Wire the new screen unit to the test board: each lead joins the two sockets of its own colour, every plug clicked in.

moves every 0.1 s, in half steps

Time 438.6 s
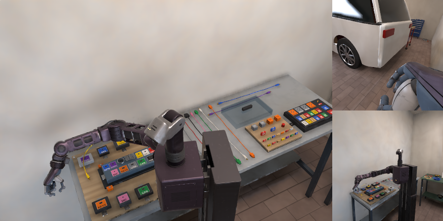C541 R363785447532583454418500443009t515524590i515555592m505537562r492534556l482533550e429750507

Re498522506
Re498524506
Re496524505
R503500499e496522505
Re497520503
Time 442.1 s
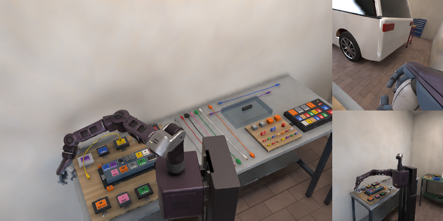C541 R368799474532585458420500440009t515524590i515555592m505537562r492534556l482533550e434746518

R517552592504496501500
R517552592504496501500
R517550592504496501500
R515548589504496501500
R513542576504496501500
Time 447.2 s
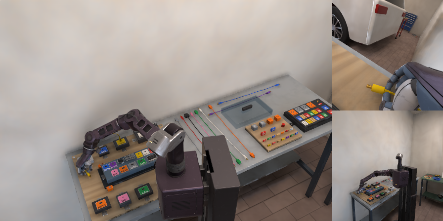C541 R377820502518594470415500448000t514531589i516544591m505537554r492534549l482533544e448753528

R501412498
R501410498r500501499l500501499
R501410498
R501408498
R501412498e508466509
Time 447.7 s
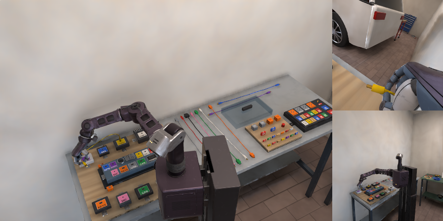C541 R377798502518594471415500448000t514531589i516544591m505538553r492534548l482535543e453744532

R501422498r499501499
R501436498
R501464498
hold
hold
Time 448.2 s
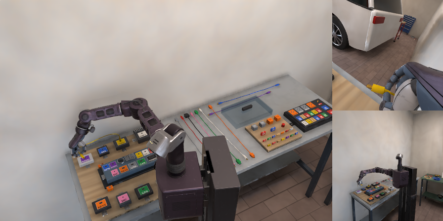C541 R377786502519594471415501448000t514531589i516544591m505538553r491535547l482535543e454740532

hold
hold
hold
B496501495
B485503482
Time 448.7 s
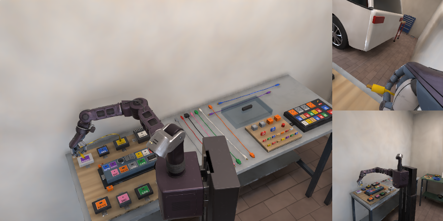C541 R379786503519594470414501449000t514531589i516544591m505538553r491535547l482535543e455740532

B471506464
B458509449
B450511439
B447512434
B448512435
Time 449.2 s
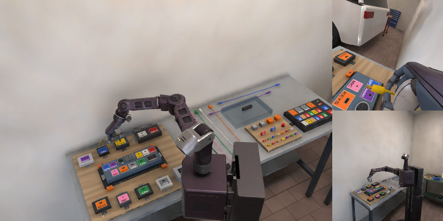C541 R424786523512594467405500468000t514531589i516544591m505538553r491535547l482535543e499740536

R499500496 B454511443
B463509454
B475506469
B490502487
hold
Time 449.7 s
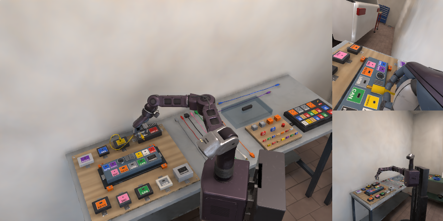C541 R451785530507594466402500480000t513531589i516544591m505538553r491535547l482535543e533740533

hold
hold
hold
hold
hold
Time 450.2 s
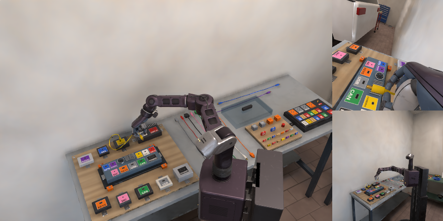C541 R450786530508594466402500479000t513531589i516544591m505538553r491535547l482535543e532740533

hold
R499498496509498505500
R498498493517494512500
R496496492526492517500
R494496492531490521500
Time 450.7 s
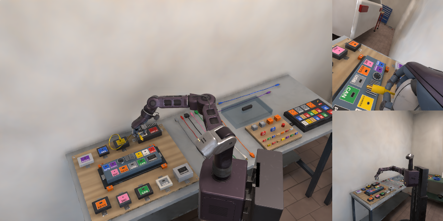C541 R449785530501598478403496475000t513531589i516544591m505538553r491535547l482535543e534740534

R494496492532490523500
R495496490532490523500
R495498490533490521500
R497498491533490521500
R494498492532490523500
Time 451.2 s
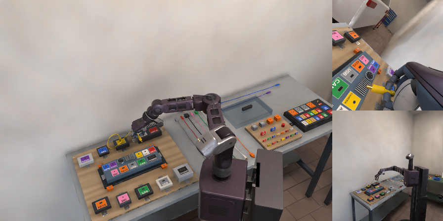C541 R447785529483598506408486464000t513531589i516544591m505538553r491535547l482535543e540740534

R496498492532490523500
R495500490535490522500
R497500491535490522500
R494500492533490521500
R496502494532490523500
